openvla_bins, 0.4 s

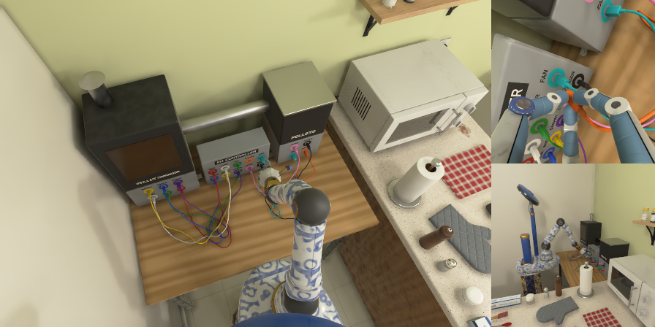R 93 25 1346, -6 -34 94, 8 93 35, 9, tips 0 -15 147, 11 2 146, -12 2 146. Base. Camera 1335, -1 -49 -87

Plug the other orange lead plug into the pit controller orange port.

89 131 140 129 109 93 0 128 128 128 128 128 128 128 128 128 128 128 128
